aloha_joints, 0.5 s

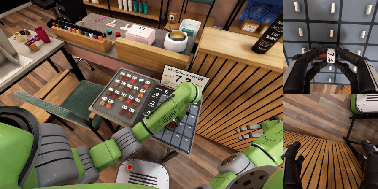R joints 48 -18 83 48 118 150 -20, 357 -504 75, 0 0 -100, 0 100 0, 126, tips 18 -74 147, 18 74 147, -18 74 147, -18 -74 147. L joints -45 -1 55 61 114 155 -35, 393 -117 40, -2 0 -100, 97 -24 -2, 14, tips 18 15 146, 18 -15 147, -18 -14 146, -18 14 146. Torso joints 650. Base. Head 10 56. Camera 102 11 684, 54 10 -83, 18 -98 0
[-0.782, -0.023, 0.958, 1.069, 1.997, 2.709, -0.613, 0.11, 0.018, 0.015, 0.146, 0.018, -0.015, 0.147, -0.018, -0.014, 0.146, -0.018, 0.014, 0.146, 0.838, -0.308, 1.456, 0.832, 2.067, 2.614, -0.342, 1.00, 0.018, -0.074, 0.147, 0.018, 0.074, 0.147, -0.018, 0.074, 0.147, -0.018, -0.074, 0.147, 0.650, 0.000, 0.000, 0.000, 0.181, 0.982]

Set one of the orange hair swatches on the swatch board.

[-0.781, -0.031, 0.947, 1.061, 2.056, 2.639, -0.555, 0.00, 0.018, 0.013, 0.146, 0.018, -0.012, 0.146, -0.018, -0.012, 0.146, -0.018, 0.012, 0.146, 0.838, -0.307, 1.453, 0.833, 2.068, 2.613, -0.341, 1.00, 0.018, -0.074, 0.147, 0.018, 0.074, 0.147, -0.018, 0.074, 0.147, -0.018, -0.074, 0.147, 0.650, 0.000, 0.000, 0.000, 0.180, 0.982]
